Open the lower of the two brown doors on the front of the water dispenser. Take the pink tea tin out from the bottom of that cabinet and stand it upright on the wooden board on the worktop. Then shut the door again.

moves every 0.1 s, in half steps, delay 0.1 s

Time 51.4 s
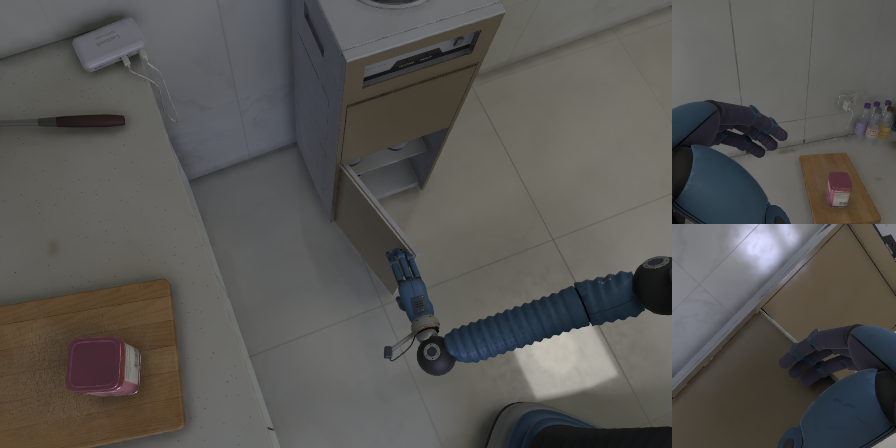C570 R554867345483576563480435573111t515478641i523605642m506605642r490605637e677789322 L521621234464571561590511542116t515527639i523389642m506389642r489388637e525658121

R566500558504498502500
R562500562504498502500e550482541
R558500567504498502500e544478543
R552500571504498502500e540478539
R547500573504496500500e535478535
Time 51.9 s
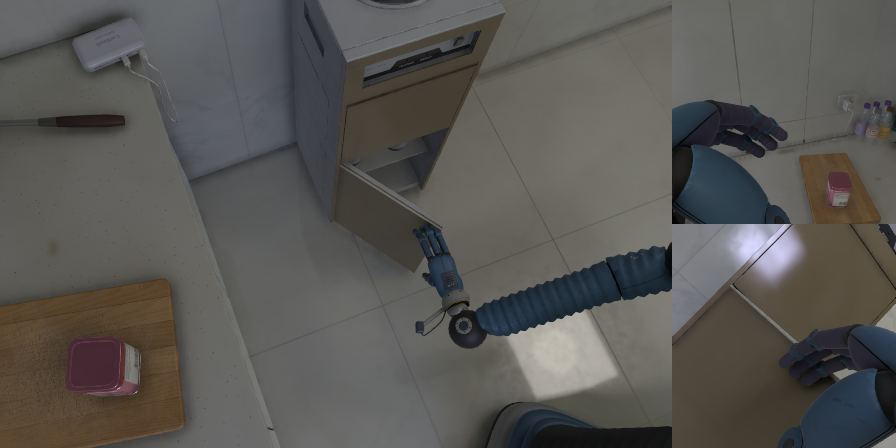C570 R571867361480574564479433571111t515478641i523605642m506605642r490605637e693785333 L521620235464571561590511542116t515527639i523389642m506389642r489388637e525658120

R543498576504496502500e530476535
R540498579504498502500e525478533
R533500580504498502500e518480530
R526498579504498502500e510480526
R519496576504498502500
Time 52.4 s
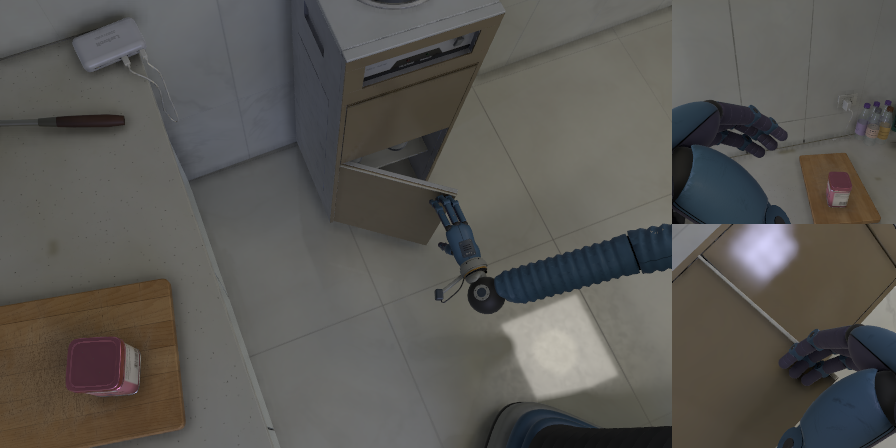C570 R582868379478572566478430568111t515478641i523605642m506605642r490605637e702778343 L521620235464571561590511542116t515527639i523389642m506389642r489388637e525658120

R514498574504498502500
R510498572504496502500
R506498570
R501498568502498501500e482488516
R496496564504498502500
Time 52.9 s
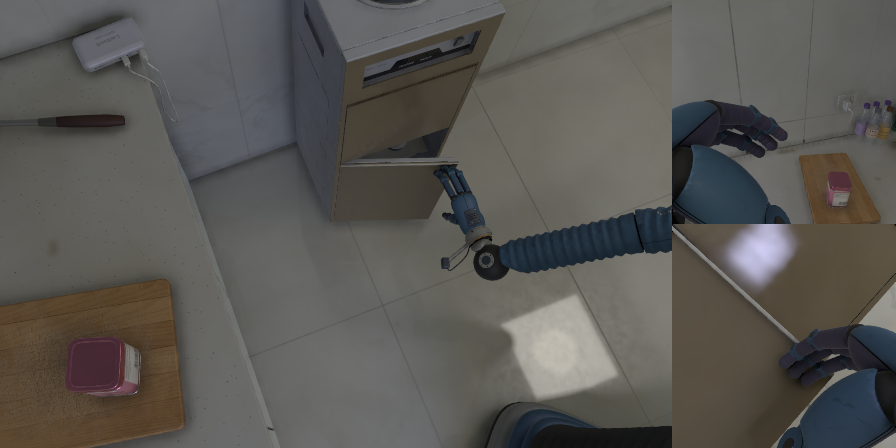C570 R586868402476569568477428565111t515478641i523605642m506605642r490605637e703774348 L521620235464571561590511542116t515527639i523389642m506389642r489388637e525658120

R496496559504498500500r500501500
R495496552504498502500
R493496545502498501500
R492496538
R490496533
